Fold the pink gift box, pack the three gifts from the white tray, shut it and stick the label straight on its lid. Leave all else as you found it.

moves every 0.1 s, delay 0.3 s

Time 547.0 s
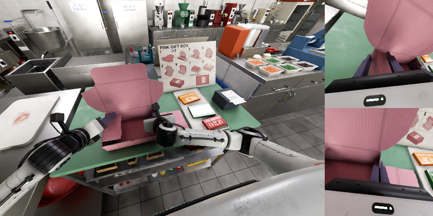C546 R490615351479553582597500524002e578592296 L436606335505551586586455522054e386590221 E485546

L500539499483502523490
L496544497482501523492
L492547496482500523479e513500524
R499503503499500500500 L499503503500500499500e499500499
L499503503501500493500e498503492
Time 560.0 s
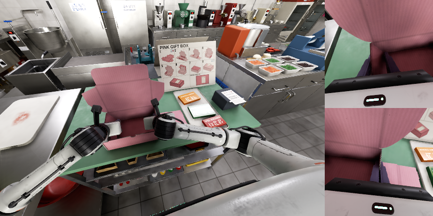C546 R491619351482564575597500523002e576592296 L435617335478566572597506524038e395592240 E485546

L493502500500500501490
L494501500500499500483
hold
hold
L497501501499499502490
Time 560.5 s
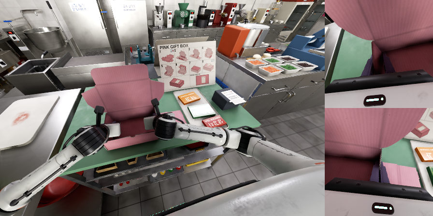C546 R491619350481564575597501524002e576592296 L433618335475567570597512523024e394591240 E485546

L498501501499499502490
L499502502500499501492
L500502502502499496492
L502502502504498492493
L501502502503498495495
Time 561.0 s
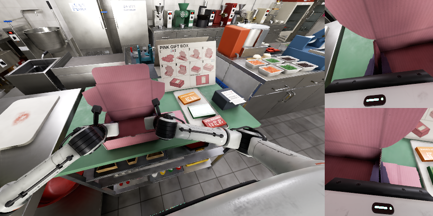C546 R491619350481564575597501524002e577592296 L433617334477567570597510522014e393590240 E485546

L501501502501499499495
L501500502501500500495
hold
hold
L502500503504501501506
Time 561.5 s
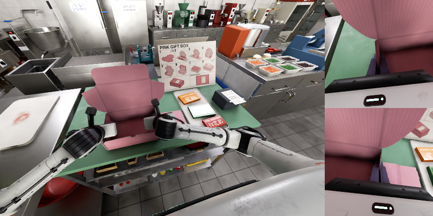C546 R491619350482564575597500524002e577592296 L433618335482567572597501524009e392591236 E485546

L503501503507501501500
L503503503509500502500
L503506502509500502500
L503510502
L503515501
